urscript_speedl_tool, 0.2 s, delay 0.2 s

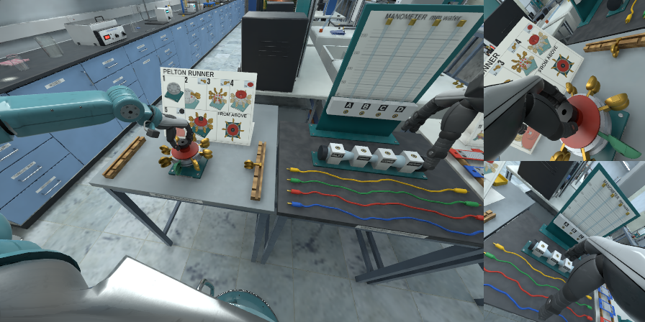R 354 217 250, 0 100 0, 34 0 94, 96, tips 15 -12 123, 21 106 124, 4 106 125. L -213 400 451, -1 100 -1, -60 -1 -80, 29, tips 14 -24 124, 21 -69 125, 4 -67 124. Base. Camera 1364, 0 74 68, 100 0 0

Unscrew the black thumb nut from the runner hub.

speedl(in_tool([0.000, 0.000, 0.000, 0.00, 0.00, 0.00]), a=5) # right
rq_move(0) # right
set_thumb([0.000, 0.000, 0.000]) # right
set_index([0.000, 0.000, 0.000]) # right
set_middle([0.000, 0.000, 0.000]) # right
speedl(in_tool([-0.002, -0.003, 0.000, 0.00, -0.02, -1.88]), a=5) # left
rq_move(218) # left
set_thumb([0.000, 0.000, 0.000]) # left
set_index([0.000, 0.000, 0.000]) # left
set_middle([0.000, 0.000, 0.000]) # left
set_base([0.000, 0.000, 0.00])
